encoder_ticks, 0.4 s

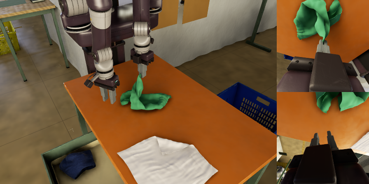R joints 1 47 19 128 0 -14 -120, 309 -195 881, 1 0 -100, 87 49 1, 30. L joints -41 40 16 123 1 1 -32, 282 -3 922, 0 0 -100, -95 -31 0, 2. Torso joints 809. Base. Camera 992 -461 1481, -67 41 -62, 54 84 -3
2062,2579,2260,3506,2046,1888,678,30,1582,2499,2229,3452,2064,2060,1682,2,809,0,0,2048

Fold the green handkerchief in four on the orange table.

2001,2566,2261,3517,2045,1889,705,30,1621,2487,2254,3478,2035,2021,1636,3,801,0,0,2048
